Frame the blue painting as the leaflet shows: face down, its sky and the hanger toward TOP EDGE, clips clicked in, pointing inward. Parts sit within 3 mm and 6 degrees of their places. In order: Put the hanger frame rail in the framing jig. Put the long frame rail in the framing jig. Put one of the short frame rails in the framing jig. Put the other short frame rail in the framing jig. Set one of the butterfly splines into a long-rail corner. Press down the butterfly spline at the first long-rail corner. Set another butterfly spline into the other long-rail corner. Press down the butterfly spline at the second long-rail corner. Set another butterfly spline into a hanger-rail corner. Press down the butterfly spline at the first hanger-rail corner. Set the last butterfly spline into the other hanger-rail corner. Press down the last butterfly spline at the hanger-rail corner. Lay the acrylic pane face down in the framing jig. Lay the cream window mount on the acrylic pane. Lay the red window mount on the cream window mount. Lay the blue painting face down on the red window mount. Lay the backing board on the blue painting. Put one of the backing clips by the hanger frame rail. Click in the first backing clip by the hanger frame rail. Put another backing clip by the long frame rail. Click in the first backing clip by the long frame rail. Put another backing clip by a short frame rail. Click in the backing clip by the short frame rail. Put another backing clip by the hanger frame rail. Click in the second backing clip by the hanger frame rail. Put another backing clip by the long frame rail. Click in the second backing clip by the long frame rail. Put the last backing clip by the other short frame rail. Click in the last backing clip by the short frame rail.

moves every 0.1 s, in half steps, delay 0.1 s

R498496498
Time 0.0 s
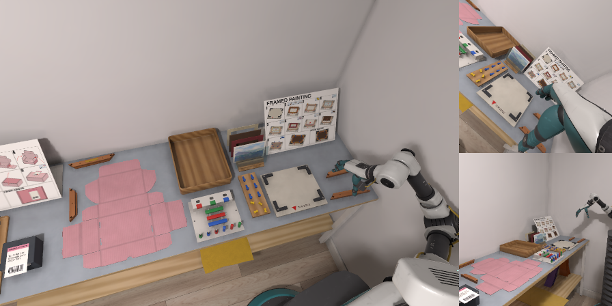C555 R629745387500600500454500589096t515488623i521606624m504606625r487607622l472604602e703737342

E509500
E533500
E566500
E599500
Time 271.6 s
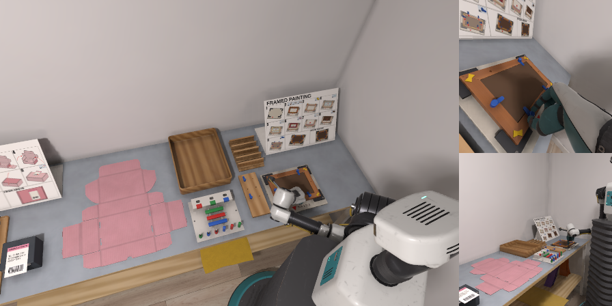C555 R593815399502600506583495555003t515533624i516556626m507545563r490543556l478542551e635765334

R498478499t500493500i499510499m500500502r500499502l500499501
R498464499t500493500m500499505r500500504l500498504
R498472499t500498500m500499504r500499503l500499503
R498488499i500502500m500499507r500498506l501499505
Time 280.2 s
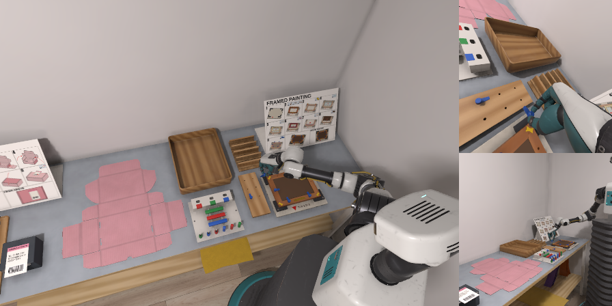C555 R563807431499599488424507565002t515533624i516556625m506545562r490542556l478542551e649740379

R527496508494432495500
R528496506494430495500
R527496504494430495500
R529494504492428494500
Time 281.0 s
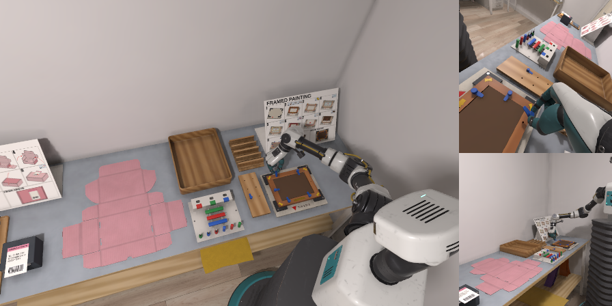C555 R576807434520597488408515465002t515533624i516556625m506545562r490542556l478542551e634735391

R514510498497470497500
R506510496497488497500
R502508496
R501504498501500498500
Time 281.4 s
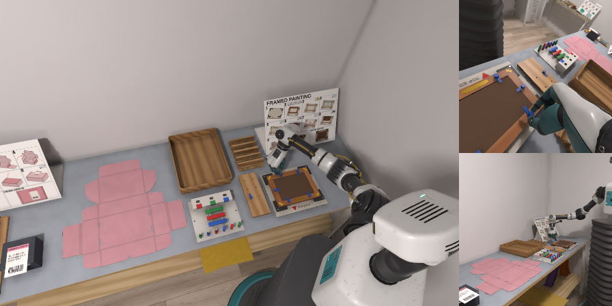C555 R580809434525597492424515437002t515533624i516556625m506545562r490542556l478542551e624739390

hold
hold
hold
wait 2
R497506497501506498500
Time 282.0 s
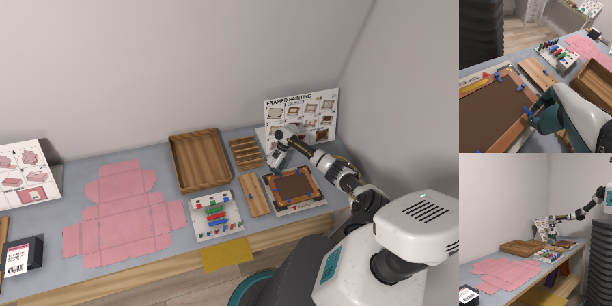C555 R580810434526596492424515437002t515533624i516556625m506545562r490542556l478542551e623739390

R493514497499512497500
R495514497
R496508498
R495502497
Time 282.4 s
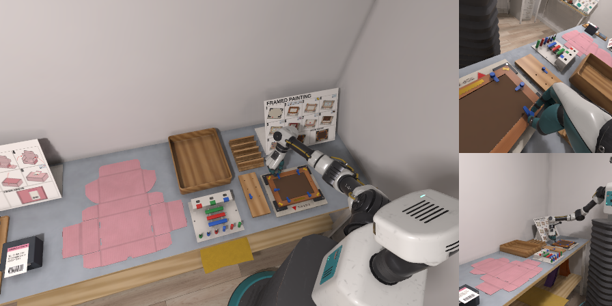C555 R579813434526596490421516441002t515533624i516556625m506545562r490542556l478542551e621740390

R495498497503500503500
R502496496503500517500
R512496497505500533500
R518494495506500540500
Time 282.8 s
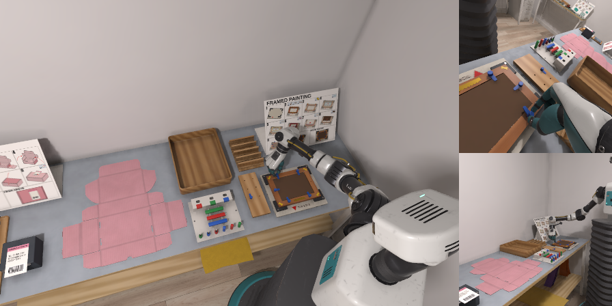C555 R579814434518598492420510441002t515533624i516556625m506545562r490542556l478542551e623740390

R519496493506500540500
R511498496503500526500
hold
R497502497
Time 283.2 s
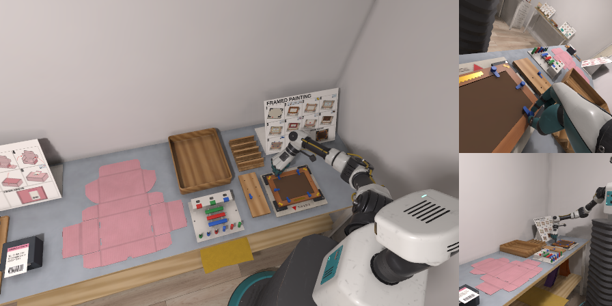C555 R581814434495600495420493441002t514533624i516556625m506545562r490542556l478542551e637734391

R499504497
R499502497
Rt503513496r500501499
hold
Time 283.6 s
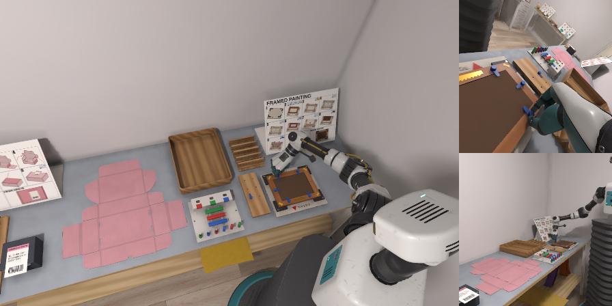C555 R581815434495600495420493441002t514533624i516556625m506545562r490542556l478542551e636735390

hold
R499498497500498500500
R499498497500494500500
hold
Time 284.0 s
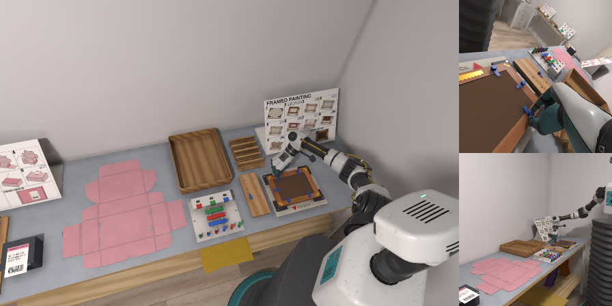C555 R581815434495600495420493440002t515533624i516556625m506545562r490543556l478542551e636735390

hold
R499496497t501509497i501491497
Rt500503499i500497499
R501496498t500499500i500501500
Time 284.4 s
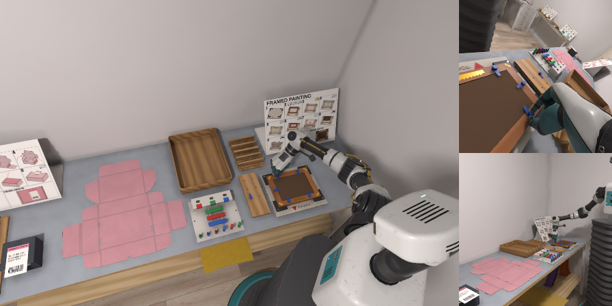C555 R581815434495600495421493439003t515533624i516556625m506545562r490543556l478542551e635735390

R501492498t500497500i500503500
R501476498t500495500i499505500
R499462497t500493500i499510500m500499505r500498504l500499504
R499470497t500496500i499508500m500499504r500499503l500499503
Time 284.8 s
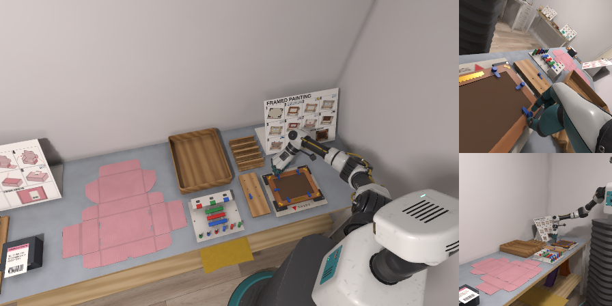C555 R581812434496600495421493439008t515529624i516560625m506545562r490543556l478542551e636734391

R500486496t500499500m500499507r500498507l501498506
Rm500500503r500499504l500499503
Rm500498505
Rm500499504r500500502l500500502
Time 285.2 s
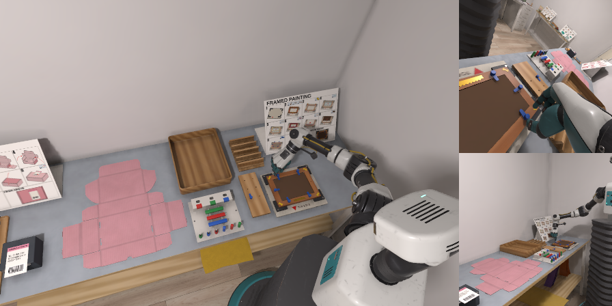C555 R581809434495600495421493439014t515527624i515567625m506544569r490541562l478540556e639731392

Rr500500502
Rm500500502
Rm500501502r500500502l500500502
Rr500500502
R496496498
Rl501500501
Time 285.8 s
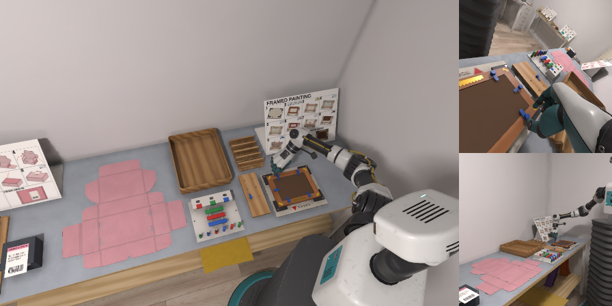C555 R581809434495600495421493439013t515527624i515567625m507543574r490541565l478539559e639731392

hold
hold
R517500506510498489500
R529504513517498482500
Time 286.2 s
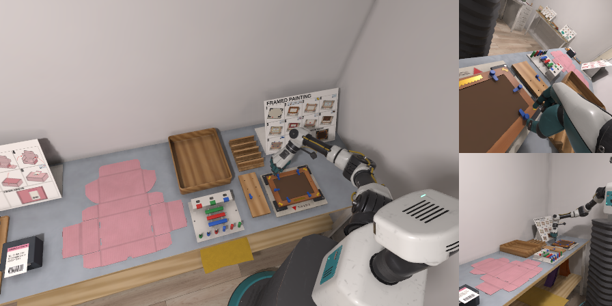C555 R580809434495600495421493439013t515527624i515567625m507543574r490541566l479539560e638732392

R522506510513498486500
R508506502
R500510496
R497512497
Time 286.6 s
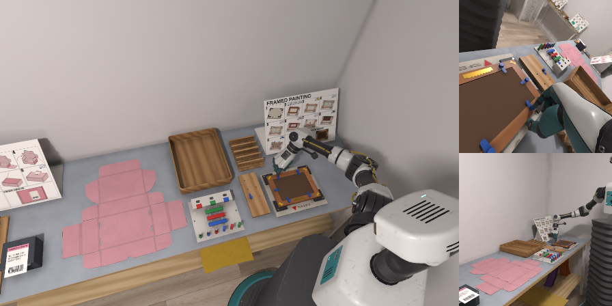C555 R585812436505600503422505438013t515527624i515567625m507543574r490541566l479539560e640731391

R499514497
R500518496
hold
Ri499504502
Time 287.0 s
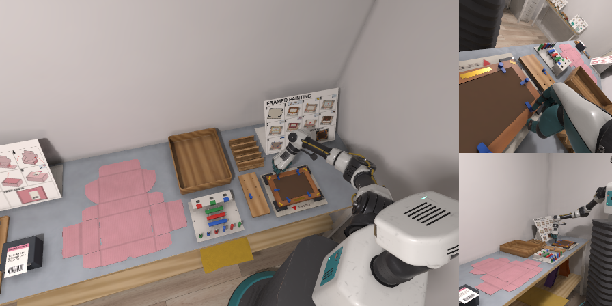C555 R584812436504600503422505437011t515527624i516563624m507543574r490541566l479539560e638733391

Ri499506502
Ri499507502
R504514500i499508502
R504502500
R505490503i498508502
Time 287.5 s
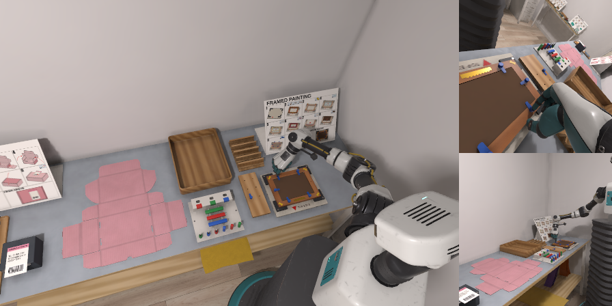C555 R584812436503600502422504437012t515527624i516564624m507544574r490541566l479539560e638733391

R502474501i499507502
R497462497i499503501
R498468495i501497499
R500484496i501495499
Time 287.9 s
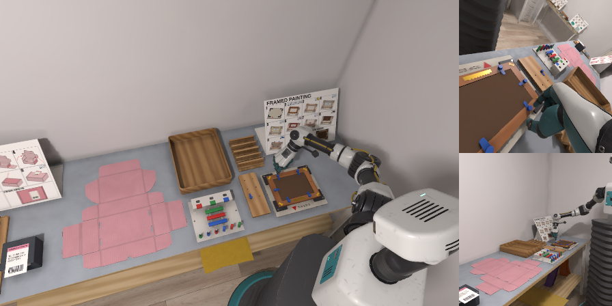C555 R585808437505600503422505438016t515527624i514571627m507544574r490541566l479539560e642729393

hold
hold
hold
R499496497
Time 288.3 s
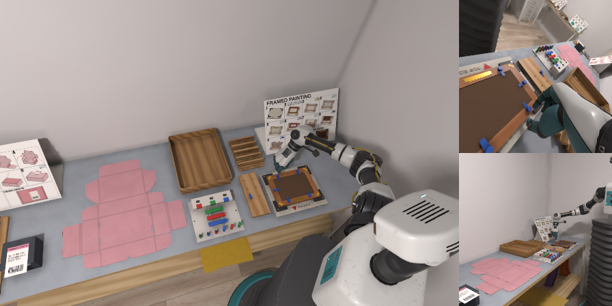C555 R585807436505600503422505438013t515527624i515567626m507544574r490541566l479539560e643727393

B500501499
B501508491
B504520476
B507533460
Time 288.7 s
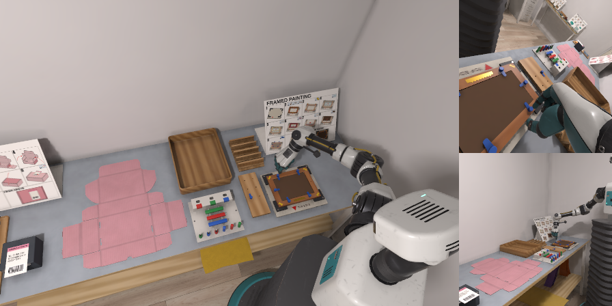C555 R587807435504600502421505439013t515527624i515567626m507544574r490541566l479539560e643727391

B510544447
B512551439
B513556433
B512556433
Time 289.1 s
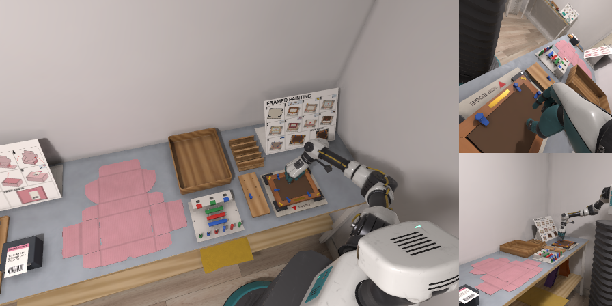C555 R598806418505600502412506453013t515527624i515567626m507544574r490541566l479539560e647726369

B511550440
B509541449
B507531462
B504517479
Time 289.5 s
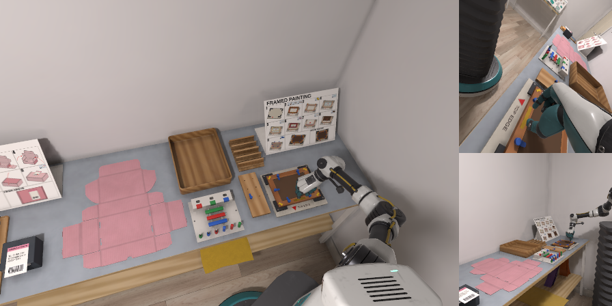C555 R606806401505600502405506468013t515527624i515567626m507544574r490541566l479539560e646727341

hold
hold
hold
hold
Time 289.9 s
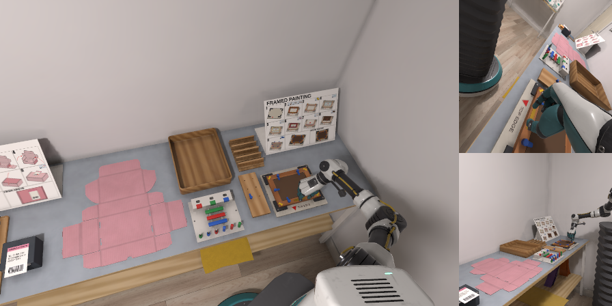C555 R608807398505600501404505471013t515527624i515567626m507544574r490541566l479539560e645727336

hold
hold
hold
hold
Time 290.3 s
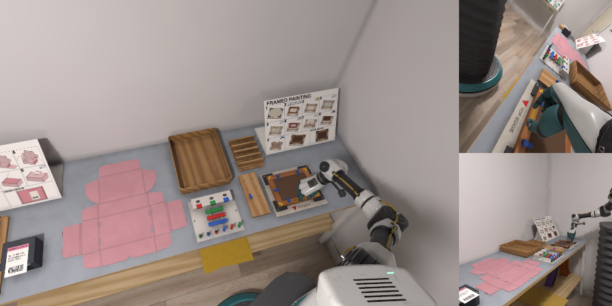C555 R608806398505600501404506471013t515527624i515567626m507544574r490541566l479539560e646727336

hold
R478498501500530502500
R458498502502560502500
R452498502502570500500
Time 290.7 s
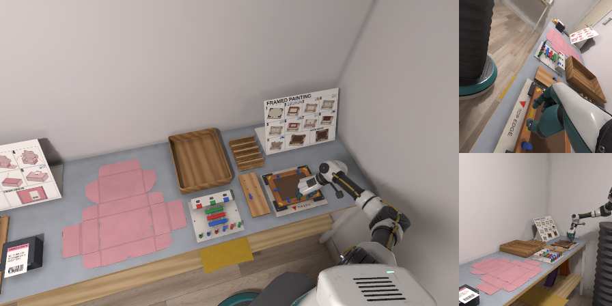C555 R605807398505600500401505486013t515527624i515567626m507544574r490541566l479539560e647726335

R452498502502570502500
R454498502504566504500
R456498502504562504500
R456500502502560502500
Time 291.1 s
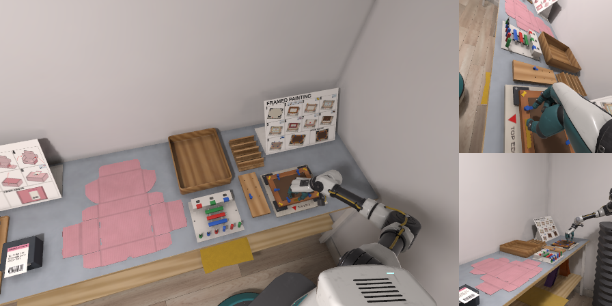C555 R597807399504600499405504530013t515527624i515567626m507544574r490541566l479539560e653724330

R456500502502560502500
R454498502504562502500
R452498502504566502500
R450498504504570502500
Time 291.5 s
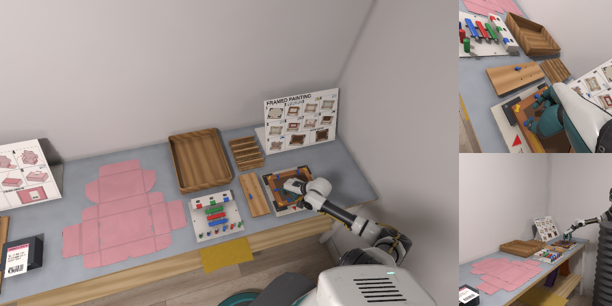C555 R586807400501600499432502573013t515527624i515567626m507544574r490541566l479539560e649736321

R448500505504574502500
R448500505504574500500
R448500503504574498500
R448500503502574498500
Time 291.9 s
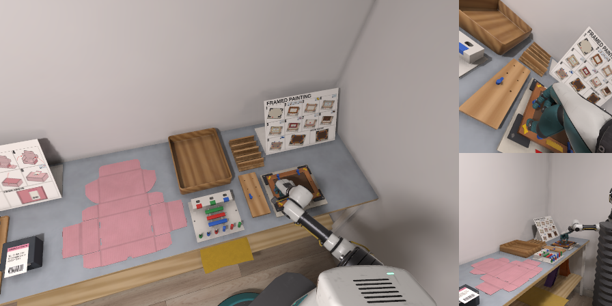C555 R576808401500600501479499598013t515527624i515567626m507544574r490541566l479539560e630756311

R448502503502574498500
R448500503504574496500
R446500503502574496500
R446500503502572496500
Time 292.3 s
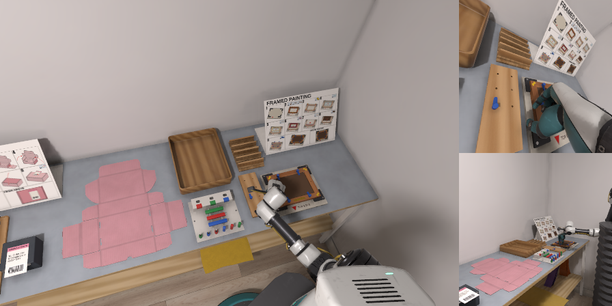C555 R566808402501600502528497596013t515527624i515567626m507544574r490541566l479539560e601765307

R448500503502572496500
R448498503502574498500
R448498503504572498500
R450500504502568496500
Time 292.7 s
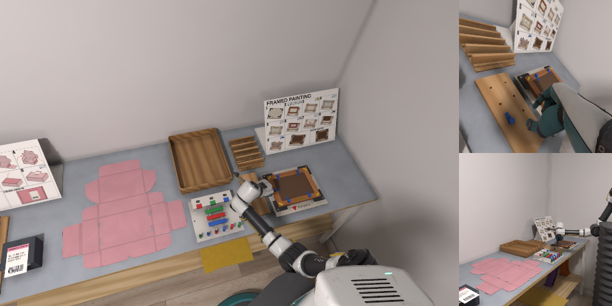C555 R554809403504600503578495562013t515527624i515567626m507544574r490541566l479539560e576761315

R462504502502554498500
R474504501502538498500
R488508497500520500500
R496506496
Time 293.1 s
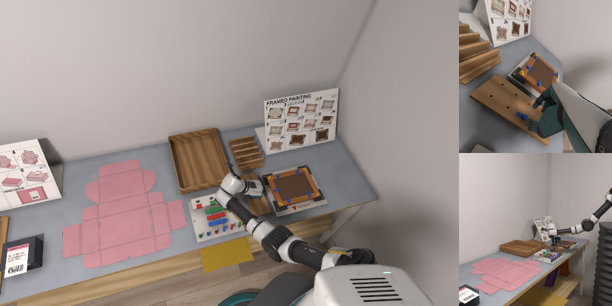C555 R546810404507600502595493530013t515527624i515567626m507544574r490541566l479539560e560750326

R502506496500502500500
hold
hold
R498496498
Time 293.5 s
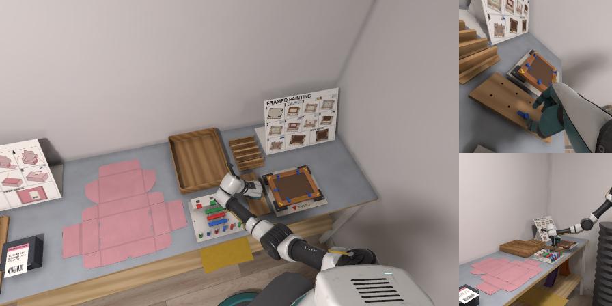C555 R547812404507600502596493528013t515527624i515567626m507544574r490541566l479539560e558749327

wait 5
R502496496
hold
hold
hold
R502512498
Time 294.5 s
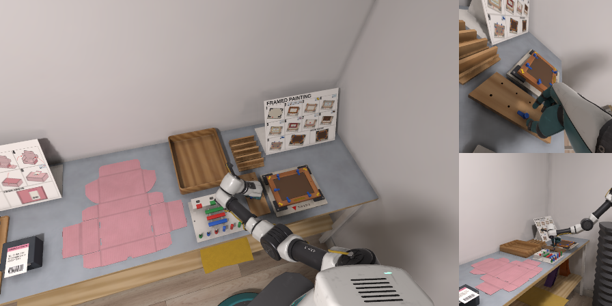C555 R547812403507600502596493529013t515527624i515567626m507544574r490541566l479539560e559749327

R504524500
R504526500
R500518498
R500510496
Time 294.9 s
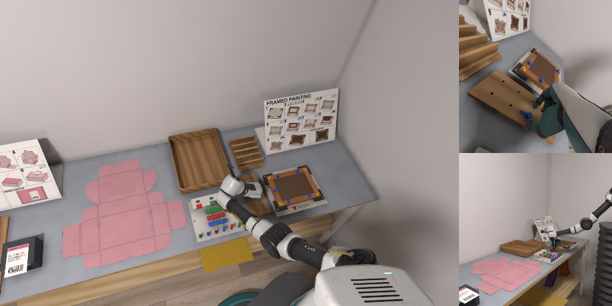C555 R547816404507600502596493529013t515527624i515567626m507544574r490541566l479539560e558748328

hold
hold
hold
R500496498t500504500i500494500
hold
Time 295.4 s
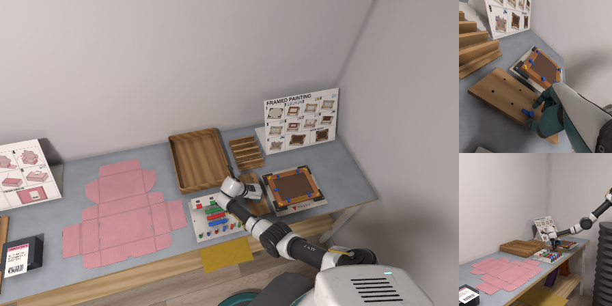C555 R547818404507600502596493529013t515527624i515567626m507544574r490541566l479539560e558747328

Rt500504500i500493500
Rt500504500i501493500
Rt500504500i501493500
Rt500504500i501493499
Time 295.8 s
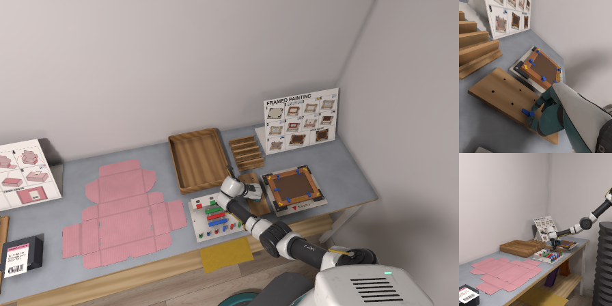C555 R547818404507600502596493529005t515531624i516559626m507544574r490541566l479539560e558747329

Rt500502499i501495498
Rt500507498i501492497m500500498r500500499l500500498
R500494498t501511496i502489496m500500497r500500497
R500488498t501513496m500500497l501500497
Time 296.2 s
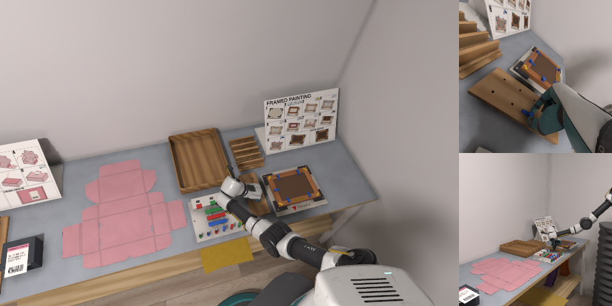C555 R547818404507600502596493529003t515532625i516556626m507544574r490541566l479539560e558747329

R500478498i502488496m500500497r500500497
R502470498502498500500m500500497r500500497l501500497
R522462505500488502500t502511497m500500497
R544454510498478506500m500500497r500500497l500500498
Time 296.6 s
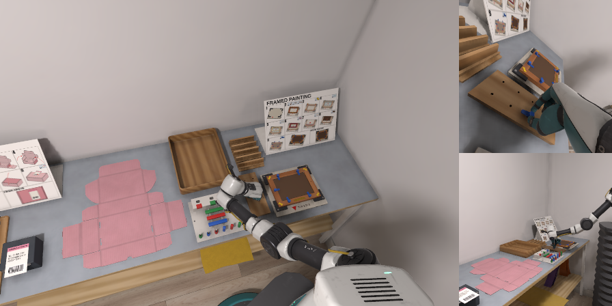C555 R547815404507600502596493529002t515533624i516556626m507544570r490540563l479539557e559749327

R563458517498466508500m500500497r500500497l500500498
R591476525498448510500
R610490534497436514500m500500497r499501497l500500498
R618494536497430514500
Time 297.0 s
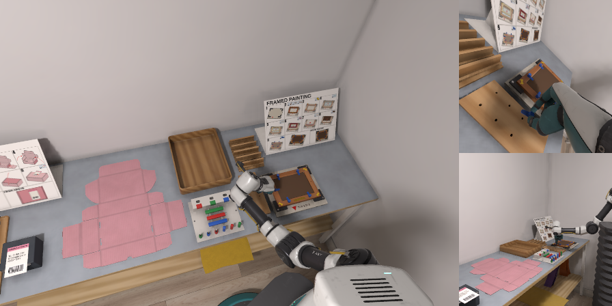C555 R561808408500600501585499553002t515533624i516555626m507544566r491540559l479540554e577758322

R616492536497430514500
R616494536495430514500m500501498r500501499l500501499
R612494536495432516500
R604494533495438516500
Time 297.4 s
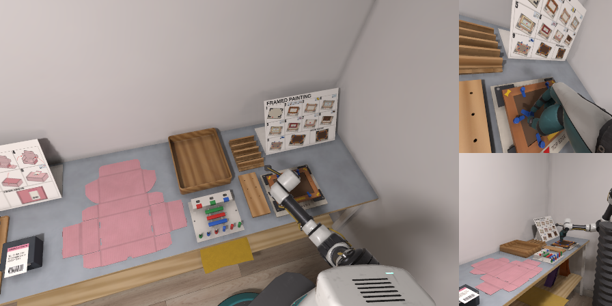C555 R583807415492600496552507585002t515533624i516555626m507544564r490541557l479540552e615757323

R600492533497442514500r500501499l500501499
R587494528497450512500
R573494524498458510500
R567494523498462508500
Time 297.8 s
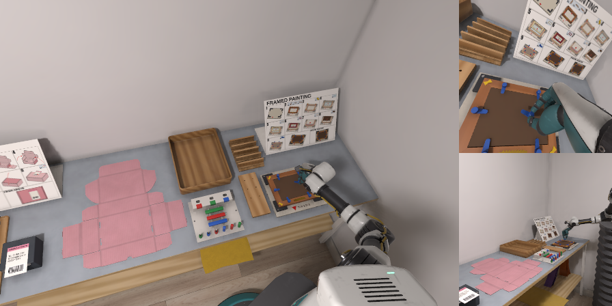C555 R607807423485598486502514599003t515533624i516555626m507545563r490542556l478541551e640738330

R563498521500466508500
R557504519500468506500
R539508512500476506500
R514510503500488504500
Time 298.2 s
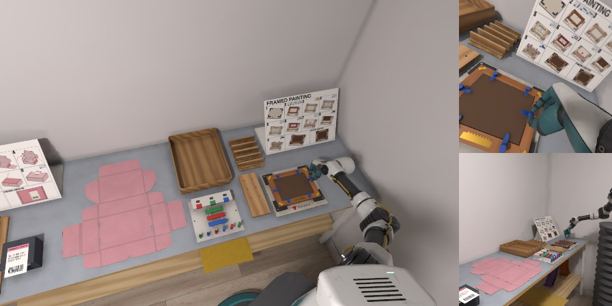C555 R622807428484597481475515596003t515533624i516555626m507545563r490542556l478541551e640731338

R500510496
hold
R498498496500500498500
hold
